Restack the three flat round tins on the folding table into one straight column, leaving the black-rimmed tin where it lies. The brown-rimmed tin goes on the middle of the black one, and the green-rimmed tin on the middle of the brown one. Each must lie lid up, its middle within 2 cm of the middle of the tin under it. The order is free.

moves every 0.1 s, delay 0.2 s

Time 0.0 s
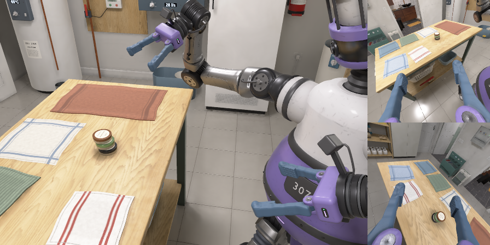C532 R468579456426544450440491580100e513621529 L538601353432546557560491579100e610644295

hold
R497506503500502500500
R493516506500504499500
R488528510499506498500
R484539514499507498500
R482544516500508497500
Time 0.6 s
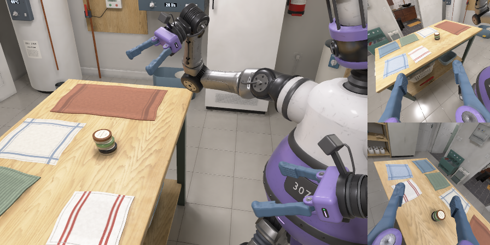C532 R466584458424545453444492582100e513625527 L538601353432545557560491579100e610644295

R482545517500509497500
R482545517500509498500
R481546517500509497500
R481546517500509497500
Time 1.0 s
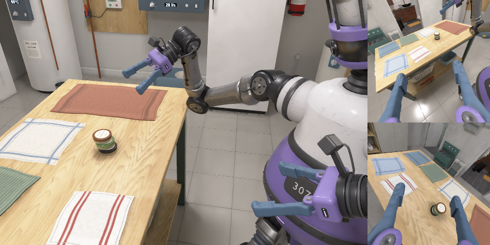C532 R458604465421547462454495589100e518646520 L538601353432546557560491579100e610644295

R481545517500509498500
R482545517500509498500
R482546517500508497500
R482545517499508497500
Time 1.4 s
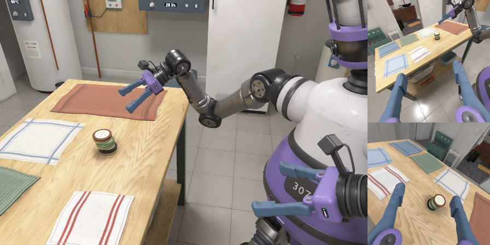C532 R450624473418550472466497594100e530661516 L538601353432546557560491579100e610644295

R482545517499509498500
R482544516500509498500
R483542515500509497500
R487534513499508498500
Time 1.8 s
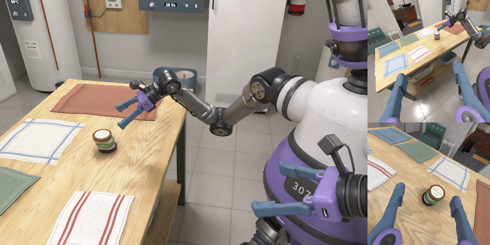C532 R441645481417553482478499598100e540670513 L538601353432546557560491579100e610644295

R491524510500506498500
R494515506500505499500
R496508503
hold
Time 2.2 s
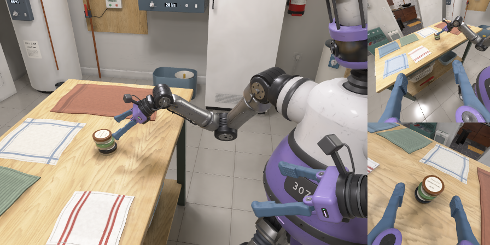C532 R436659486418556491489499599100e544674510 L538601353432546557560491579100e610644295

R500501500
hold
R500500500
hold
hold
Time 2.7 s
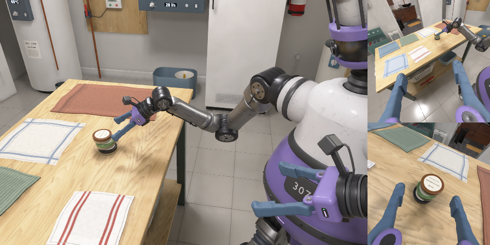C532 R435660487417556492490500600100e545674509 L538601353432546557560491579100e610644295

R494505500
R488512499
R482519499500500499500
R479522499
R481519499
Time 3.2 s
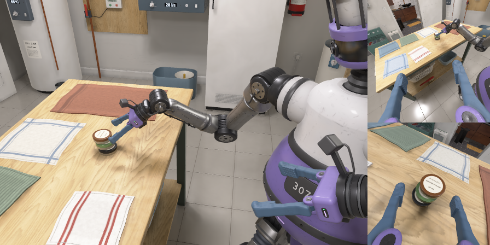C532 R432664486418556492490500600100e544674508 L538601353432546557560491579100e610644295

R485514500500501500491
R490509500
R494506499
hold
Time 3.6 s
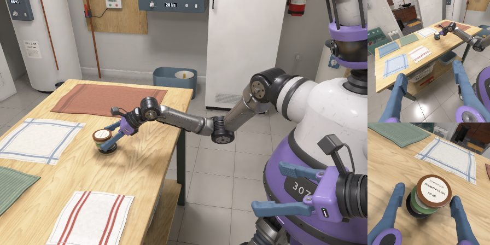C532 R424671486418557493491500600100e540674506 L538601353432546557560491579100e610644295

hold
R500500501500500500469
hold
hold
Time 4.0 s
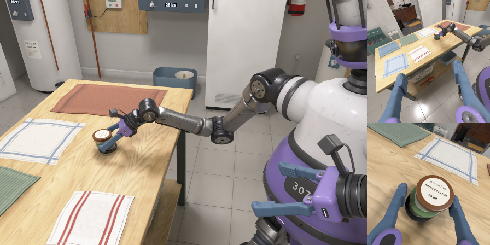C532 R423672486418557493491500600087e540674505 L538601353432546557560491579100e610644295

hold
R501499500
R503494502
R505489504
R505489504
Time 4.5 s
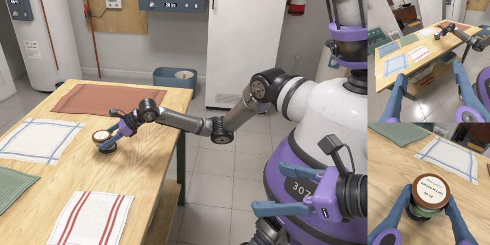C532 R423672486418557493491500600069e540674505 L538601353432546557560491579100e610644295

R504493503
hold
R501499501
hold
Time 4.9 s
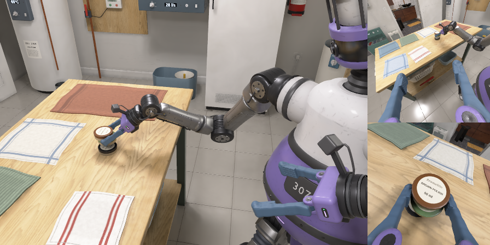C532 R425669488418557493491500600069e540674507 L538601353432546557560491579100e610644295

hold
R507499506500501500500
R516498513500502500500
R525498519500503501500
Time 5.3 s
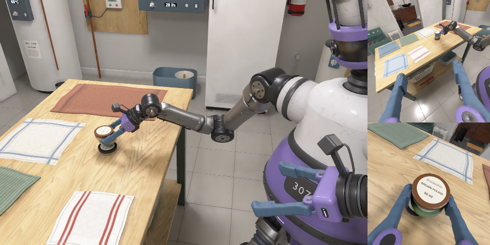C532 R425669488418557493491500600069e540674507 L538601353432546557560491579100e610644295

R531500523500504500500e530507504
R531507524500504500500
R526514521500505500500
R516517514500505500500
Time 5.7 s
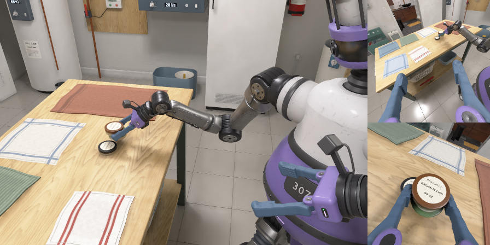C532 R436668496417556496496500600069e550676510 L538601353432546557560491579100e610644295

R507517507500504500500
R503514502500504499500
R501509500500503500500
R500506500
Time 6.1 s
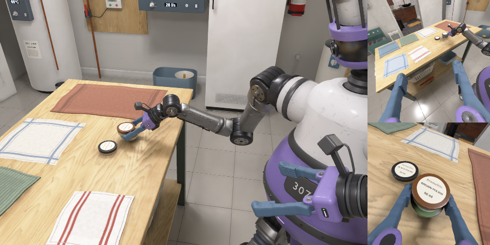C532 R444675502417556502502500600069e561678508 L538601353432546557560491579100e610644295

R500504500500501500500
hold
hold
hold
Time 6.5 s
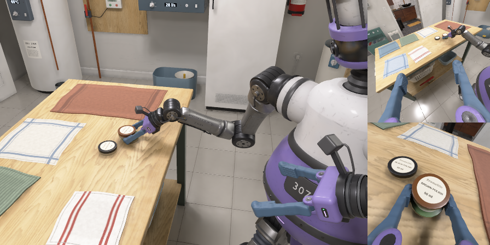C532 R444678503417556505505500600069e562680506 L538601353432546557560491579100e610644295

R500501500500500500516
hold
hold
hold
hold
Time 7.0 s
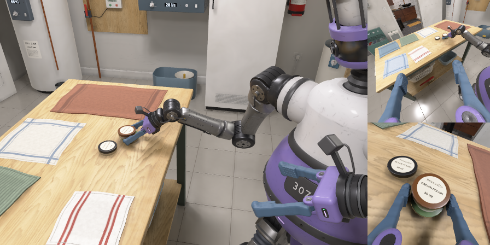C532 R444678502418557505506500600085e562680506 L538601353432546557560491579100e610644295

hold
R499497500
R496491501
R494488501500500500495
R494488500
R496492500
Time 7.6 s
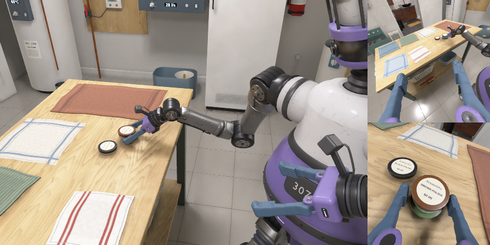C532 R443676503418556505506500600085e561679506 L538601353432546557560491579100e610644295

R499496500
hold
R500500500
R500500500500500500480
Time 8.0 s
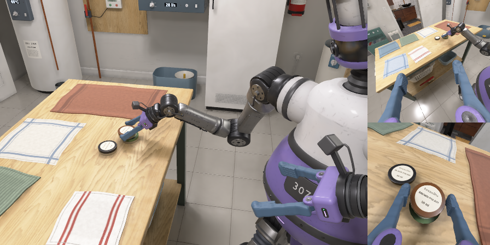C532 R441673503418557505506500600080e558679507 L538601353432546557560491579100e610644295

hold
R500500500
hold
R499497499
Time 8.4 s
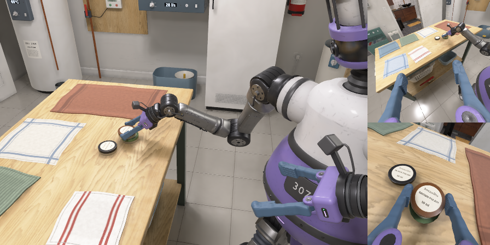C532 R441673503418557505506500600069e558679507 L538601353432546557560491579100e610644295

R496491496
R495489495
R496492495
R497496497
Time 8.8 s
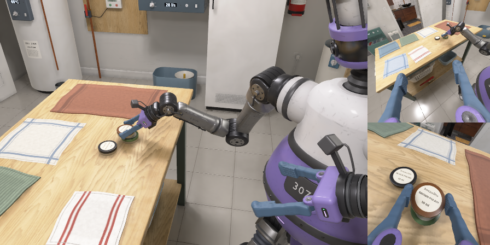C532 R440670502418557505506500600069e556678507 L538601353432546557560491579100e610644295

hold
R500500499
hold
hold
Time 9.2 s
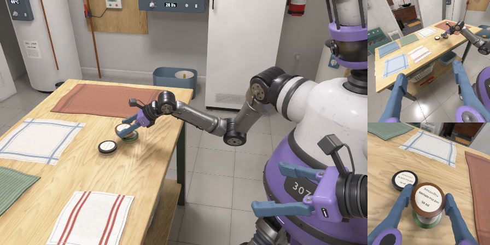C532 R439669501418557505506500600069e554678507 L538601353432546557560491579100e610644295

R493498492500498500500
R485497483500496500500
R478498474500495500500
R474500468500494500500
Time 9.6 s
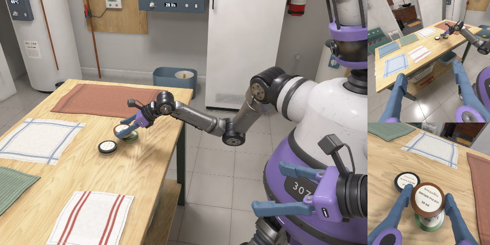C532 R437668498418557503504500600069e552678507 L538601353432546557560491579100e610644295

R477503473500494500500
R484507481500494500500
R491508488499494501500
R496508494499495501500
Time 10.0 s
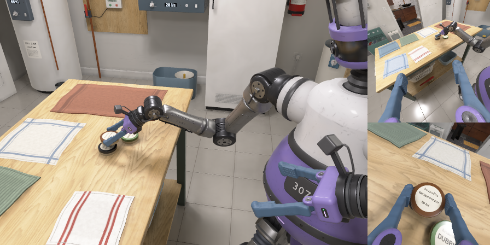C532 R427669486418557496495500600069e542676504 L538601353432546557560491579100e610644295

R499507498
R500504500500499500500
R501503500
hold
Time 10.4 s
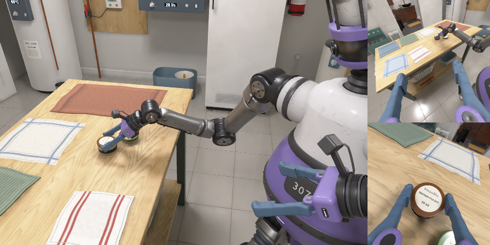C532 R425673484418556491489500599069e541676504 L538601353432546557560491579100e610644295

R500501500
hold
hold
R500501500500500500516
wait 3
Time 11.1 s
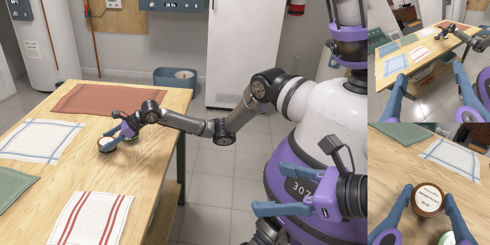C532 R425673484418556491489500599069e541675504 L538601353432545557560491579100e610644295

R501498500500500500515
R506492501
R512485503
R521481509500502500500
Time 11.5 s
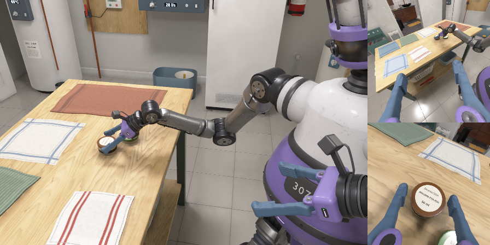C532 R425673484418557491489500599098e542676504 L538601353432546557560491579100e610644295

R529482516500504499500
R534490523500505499500
R535499527500506499500
R532506526500506499500
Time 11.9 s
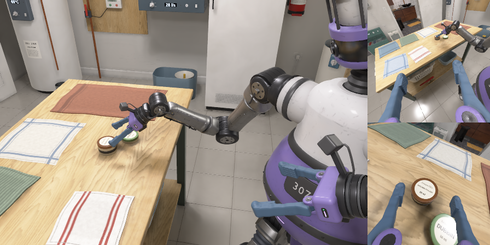C532 R434666488418557493492500600100e546676508 L538601353432546557560491579100e610644295

R527510523500506499500
R519510517501506499500
R512507511501505499500
R507505506
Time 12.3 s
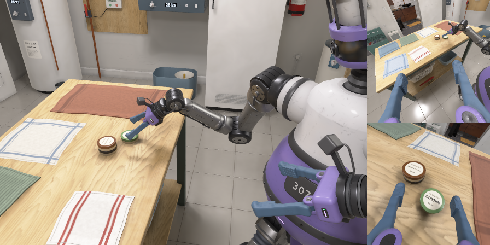C532 R449667499418558500501500600100e561678509 L538601353432546557560491579100e610644295

R504503503500501500500
hold
R500500501
hold
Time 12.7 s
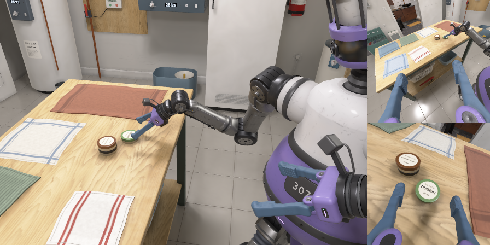C532 R453669502419558505505500600100e566678509 L538601353432546557560491579100e610644295

hold
R493507500
R486515500500500500491
R483517501
R483516501499500500480
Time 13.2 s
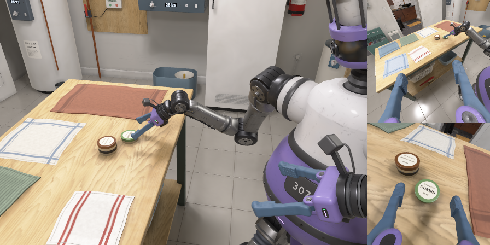C532 R451671502419558505506500600100e565679508 L538601353432545557560491579100e610644295

R488512500
R493507500
R497503500
R499501500
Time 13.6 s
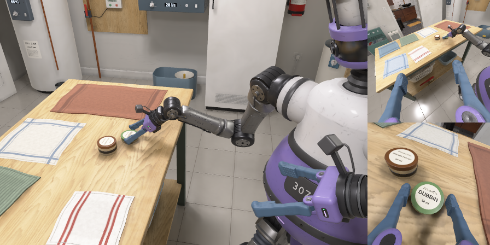C532 R445678502419559504506500600080e562679507 L538601353432546557560491579100e610644295

hold
R500500500500500500480
hold
hold
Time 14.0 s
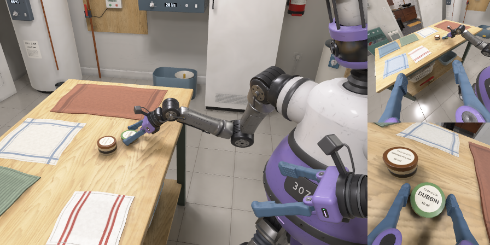C532 R444678502419559504506500600080e561679506 L538601353432546557560491579100e610644295

hold
R500498500
R500489500
R499478499
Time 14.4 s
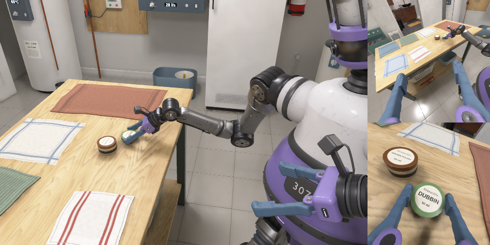C532 R444678502419559504506500600069e561679506 L538601353432546557560491579100e610644295

R497474497
R495475495
R495483495
R497491497
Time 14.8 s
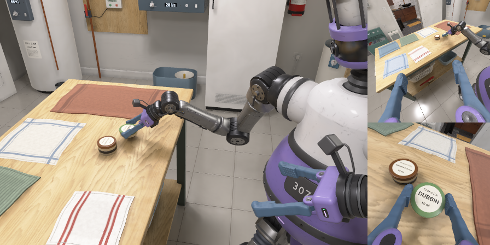C532 R443669502419558504506500600069e557678508 L538601353432546557560491579100e610644295

R499496499
hold
hold
hold
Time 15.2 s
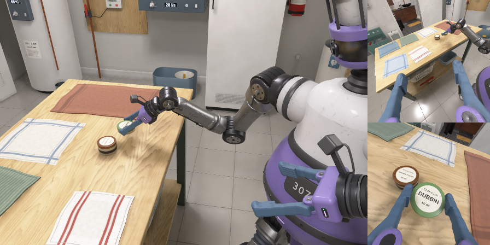C532 R442666500419559504506501600069e553677509 L538601353432546557560491579100e610644295

R492496492500498500500
R484493483500497500500
R475495475500496500500
R470498470500494500500e470495490
R473502472500494500500
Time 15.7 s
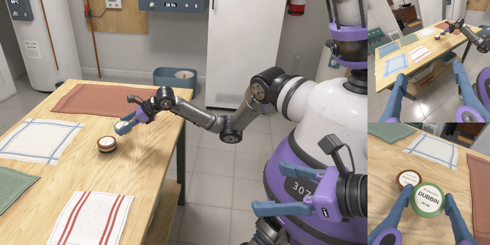C532 R438664497419559502503500600069e548676509 L538601353432546557560491579100e610644295

R480505479500494501500
R489507487500494501500
R495508494500495500500
R498506497
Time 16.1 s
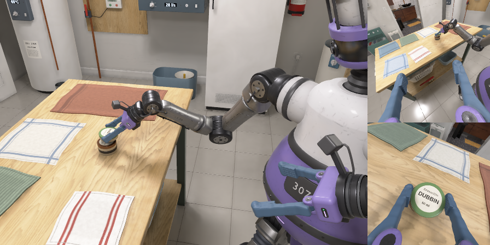C532 R426665486419559496495500600069e538674505 L538601353432546557560491579100e610644295

R499504499
hold
hold
R500501500500500500516
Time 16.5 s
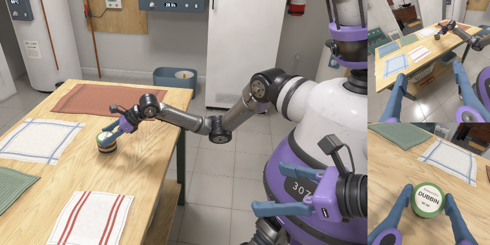C532 R425667484419558492490500600069e538673505 L538601353432546557560491579100e610644295

hold
hold
hold
R502498500500500500515
R508490501
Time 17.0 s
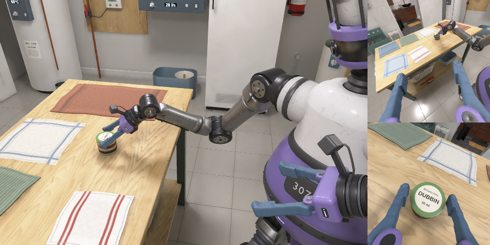C532 R425668484419558492490500600085e538674505 L538601353432546557560491579100e610644295

R516480502
R525471503
R532466504
R532470503
